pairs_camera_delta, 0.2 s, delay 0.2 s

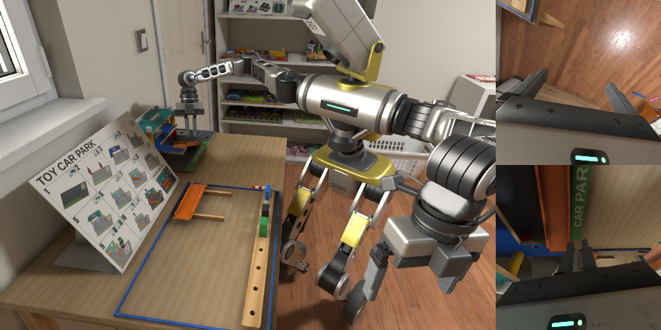R -221 -122 1144, 4 98 17, 99 -6 14, 14. L 238 180 432, -2 86 52, 99 -4 11, 110. Base. Camera 613, 2 -86 -51

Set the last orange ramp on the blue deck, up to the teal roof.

R: position x=+12 y=+11 z=-40 rotation rx=+5.8 ry=-23.3 rz=-11.5 | L: position x=+0 y=+0 z=+0 | base forward=+0 left=+0 turn_left=+0.0
